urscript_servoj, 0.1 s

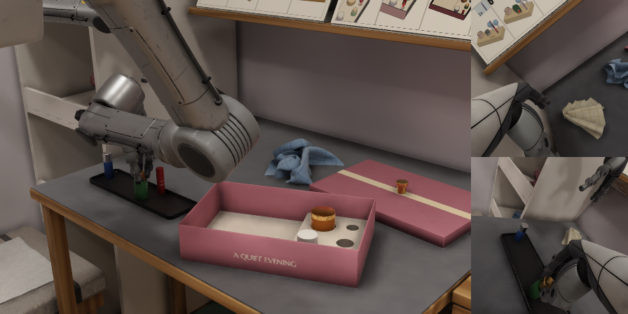R joints 26 19 -83 103 -6 -68 66, 417 79 63, 0 0 -100, 86 51 0, 15, tips 16 33 135, 26 64 136, 7 65 135, -11 43 70. L joints 37 51 -58 112 23 -70 69, 637 227 219, 0 0 -100, -100 0 0, 104, tips 9 10 133, 26 -112 135, 6 -113 135, -11 -44 71. Torso joints 924. Base. Camera -357 -931 595, 68 64 -37, 68 -74 -3
servoj([0.4550, 0.3253, -1.4432, 1.7978, -0.1117, -1.1933, 1.1472]) # right
rq_move(217) # right
set_thumb([0.016, 0.033, 0.135]) # right
set_index([0.026, 0.064, 0.136]) # right
set_middle([0.007, 0.065, 0.135]) # right
set_ring([-0.011, 0.043, 0.070]) # right
servoj([0.6474, 0.8879, -1.0103, 1.9497, 0.4073, -1.2261, 1.2061]) # left
rq_move(0) # left
set_thumb([0.009, 0.010, 0.133]) # left
set_index([0.026, -0.112, 0.135]) # left
set_middle([0.006, -0.113, 0.135]) # left
set_ring([-0.011, -0.044, 0.071]) # left
set_torso([0.924])
set_base([0.000, 0.000, 0.0000])

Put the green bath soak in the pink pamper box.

servoj([0.4832, 0.3348, -1.4431, 1.8615, -0.0824, -1.2522, 1.1476]) # right
rq_move(255) # right
set_thumb([0.017, 0.044, 0.132]) # right
set_index([0.025, 0.057, 0.134]) # right
set_middle([0.007, 0.061, 0.133]) # right
set_ring([-0.011, 0.043, 0.067]) # right
set_ring([-0.011, -0.043, 0.072]) # left
